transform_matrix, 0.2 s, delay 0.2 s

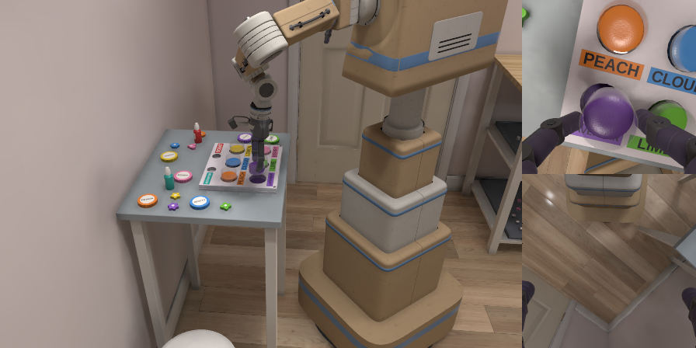R 282 29 1096, 0 0 -100, 0 100 0, 126, tips 0 -74 146, 0 74 147. L 98 489 852, 4 8 -100, 93 -37 0, 42, tips 0 29 146, 0 -29 147. Base. Camera -893 1078 1559, 72 -44 -54, -53 -85 -2
right matrix: -1.000 0.000 -0.002 0.282 0.000 1.000 -0.001 0.029 0.002 -0.001 -1.000 1.096; gripper: 0.126; thumb: 0.000 -0.074 0.146; index: 0.000 0.074 0.147
left matrix: 0.366 0.930 0.036 0.098 0.926 -0.367 0.082 0.489 0.090 0.003 -0.996 0.852; gripper: 0.042; thumb: 0.000 0.029 0.146; index: 0.000 -0.029 0.147
base: 0.000 0.000 0.000

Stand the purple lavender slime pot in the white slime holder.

right matrix: -1.000 0.000 -0.001 0.283 0.000 1.000 -0.001 0.029 0.001 -0.001 -1.000 1.096
left matrix: 0.367 0.930 0.032 0.091 0.926 -0.368 0.083 0.491 0.089 0.000 -0.996 0.839; gripper: 0.027; thumb: 0.000 0.018 0.144; index: 0.000 -0.012 0.142
base: 0.000 0.000 0.001
